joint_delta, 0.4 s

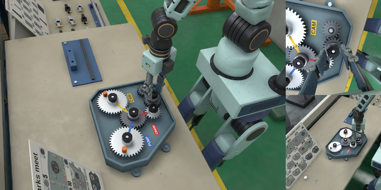R joints -12 9 -20 145 6 26 -127, 299 -32 101, 0 0 -100, -91 -41 1, 40. Torso joints 405. Base. Camera 605 551 828, -27 -60 -75, -94 34 7

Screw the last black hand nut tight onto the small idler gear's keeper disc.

R500500500500500500500478
